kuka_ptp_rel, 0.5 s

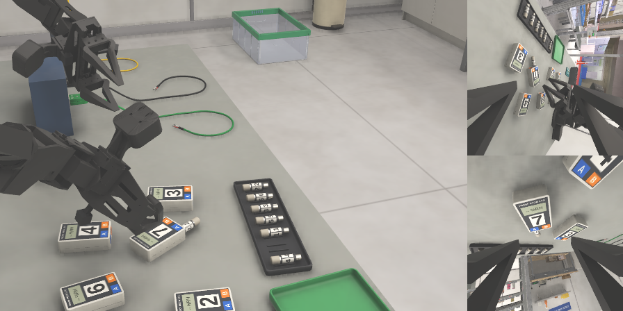R joints 62 14 112 -57 27 92, 355 -71 79, 60 34 -73, -33 93 16, 61. L joints 34 -2 125 89 32 156, 367 132 168, 28 -83 -48, 6 -48 88, 66. Camera 193 -730 561, 36 78 -51, 91 -40 2

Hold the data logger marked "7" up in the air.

R: PTP_REL {A1 1.59, A2 2.03, A3 -0.01, A4 -9.69, A5 2.78, A6 1.42}
R: GRIP(61.1)
L: PTP_REL {A1 0.24, A2 -0.07, A3 0.06, A4 -0.65, A5 -0.87, A6 3.30}
